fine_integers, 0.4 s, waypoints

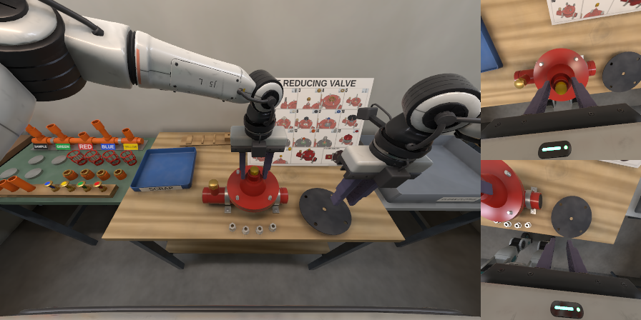R 346 -261 197, 0 0 -100, 0 -100 0, 29. L 448 -41 167, 0 0 -100, 0 -100 0, 55. Base. Head 0 48. Camera 149 0 564, 67 0 -74, 0 -100 0
34583,-26099,19713,31404,-16,-34,2906,44769,-4134,16732,-31400,-28,-7,5497,0,0,0,6,8374

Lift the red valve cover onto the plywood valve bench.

34592,-26098,19799,31442,19,-15,5606,44769,-4134,16532,-31430,-20,-3,1497,-1,1,0,-30,8368
